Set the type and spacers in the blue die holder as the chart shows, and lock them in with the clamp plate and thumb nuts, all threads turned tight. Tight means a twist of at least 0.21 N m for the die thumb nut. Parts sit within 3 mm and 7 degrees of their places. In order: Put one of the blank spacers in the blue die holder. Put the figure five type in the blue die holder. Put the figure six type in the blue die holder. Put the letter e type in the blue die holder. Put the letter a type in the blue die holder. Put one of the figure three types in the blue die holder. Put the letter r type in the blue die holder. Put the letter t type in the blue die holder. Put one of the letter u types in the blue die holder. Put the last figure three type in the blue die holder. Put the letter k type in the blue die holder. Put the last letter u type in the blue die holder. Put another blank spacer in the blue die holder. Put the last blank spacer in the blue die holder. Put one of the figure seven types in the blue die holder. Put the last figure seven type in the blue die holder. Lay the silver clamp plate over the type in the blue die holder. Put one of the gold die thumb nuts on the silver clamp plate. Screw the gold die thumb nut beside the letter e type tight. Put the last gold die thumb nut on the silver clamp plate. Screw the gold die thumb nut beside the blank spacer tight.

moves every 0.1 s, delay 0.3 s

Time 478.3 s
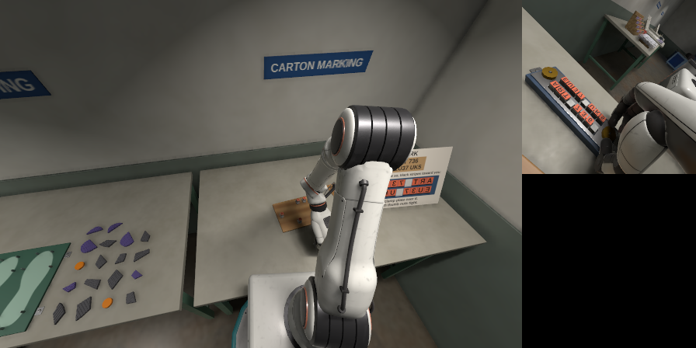C548 R568701332501600498543498410012t525542655i525589657m509562605r486557594l469556584e543547312

Rt501516493i503483492r500500496
Rm500500495r500500496l501501496
Rt501512496i502486494m500500496r500500496l501501497
R500502500t501513496m500500496r500500496l501501497
R500504500t501515494i503484492m500500496r500501496l500501497
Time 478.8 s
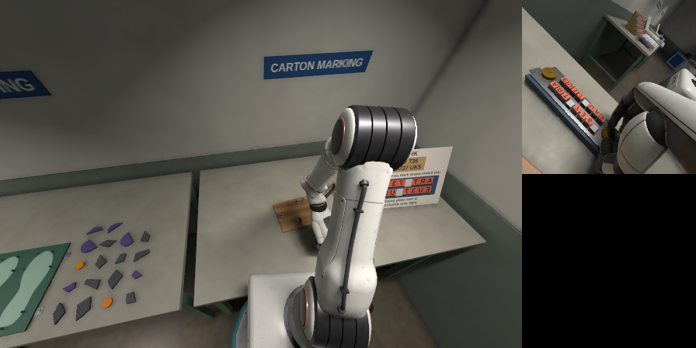C548 R568701332501600498543498410011t524543653i525588656m509562601r486557590l470557581e543547312

R500506500t502517493i504482491m500500496r500501496l500501497
R500508500500501501500t502518493i504480491m500500496r499501496l500501497
R500508500500508501500t502519493m500500496r499501496l500501497
R500508501500515500500m500501497l500501497
